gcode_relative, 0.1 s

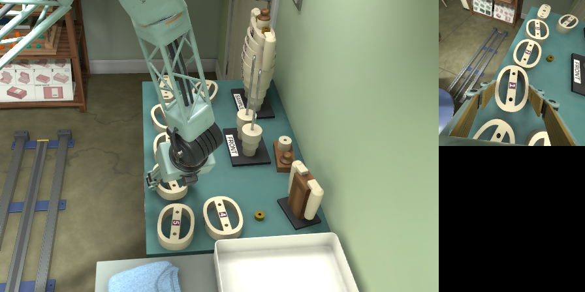R 719 -116 50, 22 47 -85, 91 -42 0, 87. Base. Camera 86 -809 1010, 57 48 -66, 68 -73 7

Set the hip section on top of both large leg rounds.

G91 G1 X3.8 Y-0.6 Z20.6 A0.0 B0.3 C-0.6 S77.5
